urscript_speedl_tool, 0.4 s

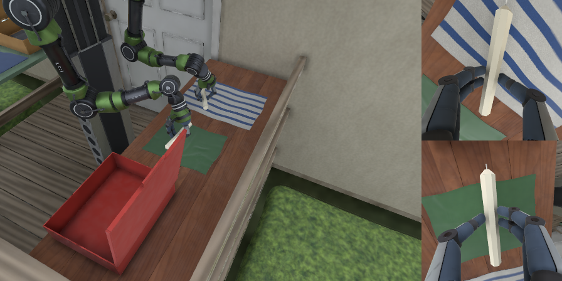R -117 870 833, -19 98 -6, -85 -13 52, 19, tips 0 -18 145, 12 17 146, -12 17 146. L -1 904 1147, -10 99 14, 98 6 21, 19, tips 0 18 144, 12 -17 146, -12 -19 146. Base. Camera 973, 3 73 68, 100 -4 0

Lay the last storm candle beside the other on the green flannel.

speedl(in_tool([-0.091, -0.089, 0.060, 0.02, 0.00, -0.20]), a=5) # right
rq_move(248) # right
set_thumb([0.000, -0.005, 0.002]) # right
set_index([0.000, -0.004, -0.003]) # right
set_middle([0.000, 0.000, 0.000]) # right
speedl(in_tool([-0.140, -0.037, -0.024, -0.09, 0.06, 0.83]), a=5) # left
rq_move(247) # left
set_thumb([0.000, 0.000, 0.000]) # left
set_index([0.000, 0.000, 0.000]) # left
set_middle([0.000, 0.000, 0.000]) # left
set_base([0.000, 0.000, 0.000])
